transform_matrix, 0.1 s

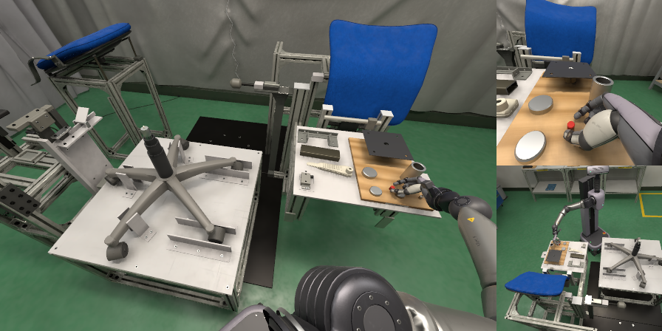R 154 -681 29, 65 17 -74, 25 -97 0, 13, tips 12 21 104, 13 57 106, 5 36 62, -8 34 55. Base. Head -35 48. Camera 113 -48 580, 55 -38 -74, -57 -82 0
matrix: 0.720 0.248 0.648 0.154 0.184 -0.969 0.166 -0.681 0.669 0.000 -0.743 0.029; gripper: 0.013; thumb: 0.012 0.021 0.104; index: 0.013 0.057 0.106; middle: 0.005 0.036 0.062; ring: -0.008 0.034 0.055
base: 0.000 0.000 0.000
head: -0.612 0.838

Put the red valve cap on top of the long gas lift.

matrix: 0.721 0.247 0.648 0.156 0.184 -0.969 0.165 -0.680 0.669 0.000 -0.744 0.026; index: 0.012 0.058 0.106; middle: 0.005 0.037 0.062
